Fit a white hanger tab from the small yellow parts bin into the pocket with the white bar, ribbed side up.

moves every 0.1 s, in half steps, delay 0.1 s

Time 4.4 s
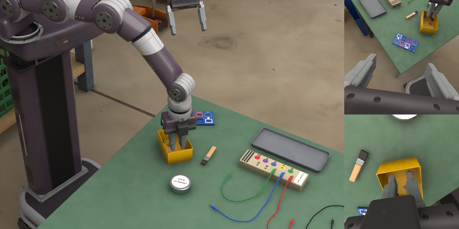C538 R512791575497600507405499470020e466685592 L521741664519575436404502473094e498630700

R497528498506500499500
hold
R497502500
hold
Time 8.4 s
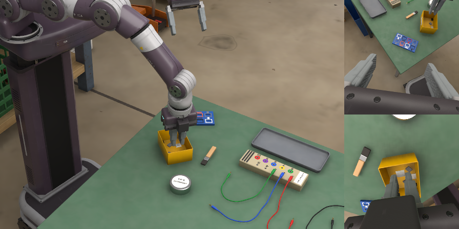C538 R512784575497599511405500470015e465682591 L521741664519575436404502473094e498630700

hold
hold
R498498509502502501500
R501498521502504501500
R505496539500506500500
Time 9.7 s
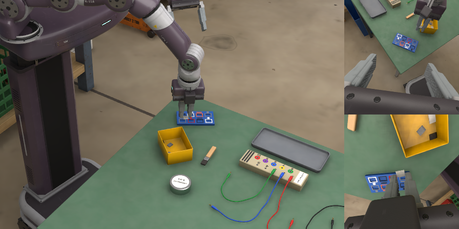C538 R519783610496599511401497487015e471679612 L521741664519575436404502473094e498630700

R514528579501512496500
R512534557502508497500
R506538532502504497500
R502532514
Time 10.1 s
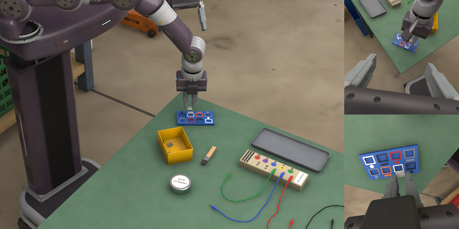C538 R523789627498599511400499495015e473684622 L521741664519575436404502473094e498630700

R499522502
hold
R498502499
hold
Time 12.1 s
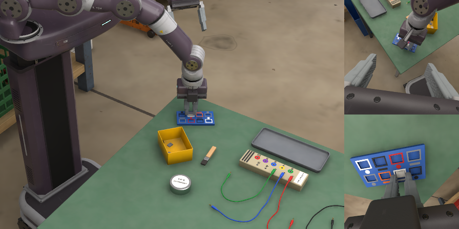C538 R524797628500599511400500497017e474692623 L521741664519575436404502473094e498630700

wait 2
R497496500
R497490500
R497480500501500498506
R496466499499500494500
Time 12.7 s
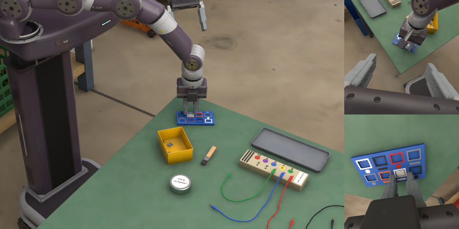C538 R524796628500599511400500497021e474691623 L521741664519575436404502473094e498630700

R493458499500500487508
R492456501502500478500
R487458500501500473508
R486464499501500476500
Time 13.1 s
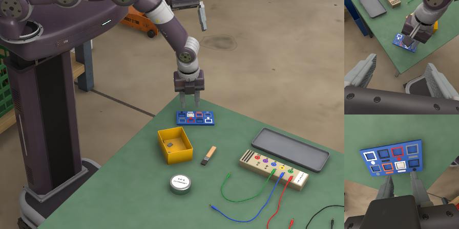C538 R523788628510599512401510497035e472679623 L521741664519575436404502473094e498630700

R488472499500500480508
R491480498498500486500
R493488499499500492500
R496494499
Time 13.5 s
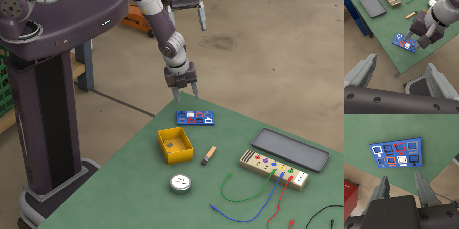C538 R521782628526596511404526497051e468669623 L521741664519575436404502473094e498630700

hold
hold
hold
hold
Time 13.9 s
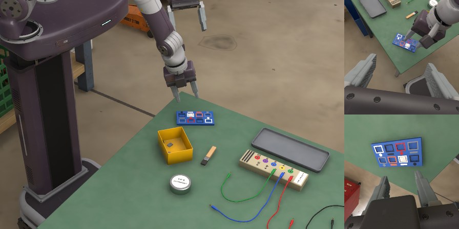C538 R521782628527596511404527497051e468668622 L521741664519575436404502473094e498630700

hold
hold
hold
hold
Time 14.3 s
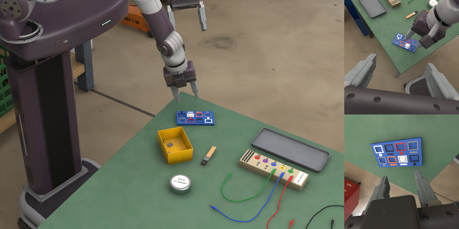C538 R521782628527596511404527497051e468668622 L521741664519575436404502473094e498630700

hold
hold
hold
hold
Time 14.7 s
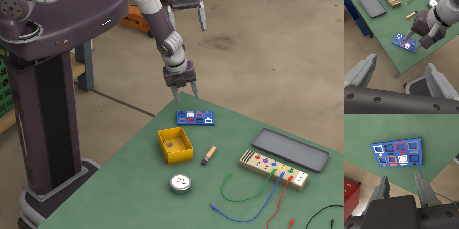C538 R521782628527596511404527497051e468668622 L521741664519575436404502473094e498630700

done
